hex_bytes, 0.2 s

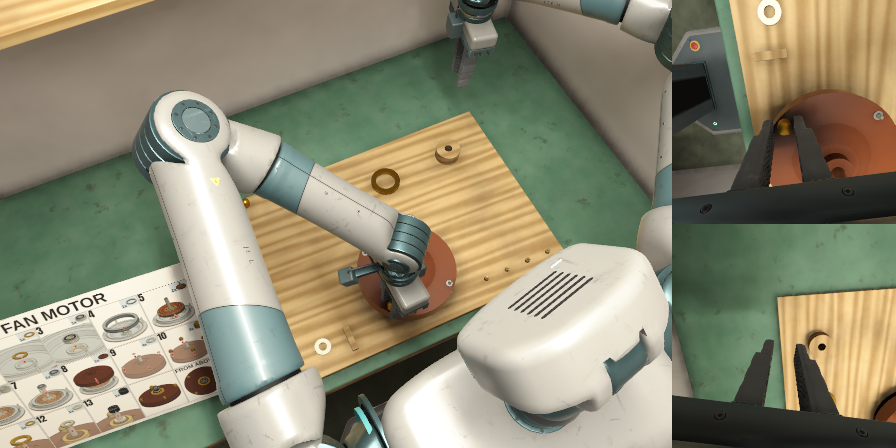R 228 951 823, 0 100 0, 20 0 -98, 27. L 76 1043 367, 0 100 0, -43 0 90, 25. Base. Camera 1128, -2 89 45, 100 3 0

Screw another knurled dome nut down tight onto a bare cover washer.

800800800800800800CAE7FA8058027F58012A8C24800800800
